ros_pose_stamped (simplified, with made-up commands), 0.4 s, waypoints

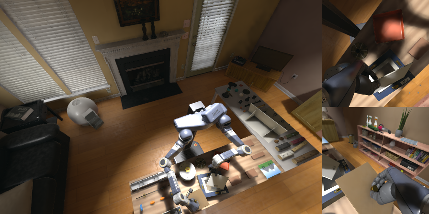R 559 -328 184, -17 42 -89, 93 37 0, 10, tips 15 34 124, 21 60 125, 4 59 126, -13 54 121, -28 56 109. L 446 -50 191, 72 -17 -67, 65 -16 74, 0, tips 16 -41 124, 16 -55 125, 7 -45 63, -10 -43 56, -22 -41 51. Base. Camera 504 -576 1587, -58 19 -79, 35 93 -3
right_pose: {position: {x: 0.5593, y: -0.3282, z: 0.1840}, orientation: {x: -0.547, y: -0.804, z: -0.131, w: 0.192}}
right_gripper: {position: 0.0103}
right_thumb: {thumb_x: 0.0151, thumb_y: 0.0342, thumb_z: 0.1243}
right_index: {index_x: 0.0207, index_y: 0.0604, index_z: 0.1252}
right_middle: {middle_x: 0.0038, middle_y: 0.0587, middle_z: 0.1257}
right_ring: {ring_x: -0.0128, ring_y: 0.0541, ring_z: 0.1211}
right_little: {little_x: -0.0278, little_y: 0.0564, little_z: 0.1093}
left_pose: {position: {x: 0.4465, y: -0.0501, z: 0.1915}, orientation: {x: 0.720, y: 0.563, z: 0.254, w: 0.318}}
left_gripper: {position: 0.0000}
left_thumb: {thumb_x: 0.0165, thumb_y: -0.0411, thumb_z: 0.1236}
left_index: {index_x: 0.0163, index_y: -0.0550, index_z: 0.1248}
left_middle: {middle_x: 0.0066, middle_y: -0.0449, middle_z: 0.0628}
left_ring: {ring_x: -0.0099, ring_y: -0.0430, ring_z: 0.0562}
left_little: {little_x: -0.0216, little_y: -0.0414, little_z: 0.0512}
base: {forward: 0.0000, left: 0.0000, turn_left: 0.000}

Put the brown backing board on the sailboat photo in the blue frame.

right_pose: {position: {x: 0.5594, y: -0.3284, z: 0.1843}, orientation: {x: -0.547, y: -0.804, z: -0.131, w: 0.192}}
right_gripper: {position: 0.0000}
right_thumb: {thumb_x: 0.0170, thumb_y: 0.0442, thumb_z: 0.1213}
right_index: {index_x: 0.0203, index_y: 0.0536, index_z: 0.1232}
right_middle: {middle_x: 0.0045, middle_y: 0.0546, middle_z: 0.1234}
right_ring: {ring_x: -0.0128, ring_y: 0.0540, ring_z: 0.1211}
right_little: {little_x: -0.0277, little_y: 0.0563, little_z: 0.1093}
left_pose: {position: {x: 0.4469, y: -0.0631, z: 0.1697}, orientation: {x: 0.712, y: 0.573, z: 0.287, w: 0.288}}
left_gripper: {position: 0.0002}
left_thumb: {thumb_x: 0.0182, thumb_y: -0.0480, thumb_z: 0.1215}
left_index: {index_x: 0.0184, index_y: -0.0445, index_z: 0.1208}
left_middle: {middle_x: 0.0066, middle_y: -0.0450, middle_z: 0.0627}
left_ring: {ring_x: -0.0100, ring_y: -0.0433, ring_z: 0.0561}
left_little: {little_x: -0.0209, little_y: -0.0405, little_z: 0.0518}
base: {forward: 0.0000, left: -0.0001, turn_left: 0.000}
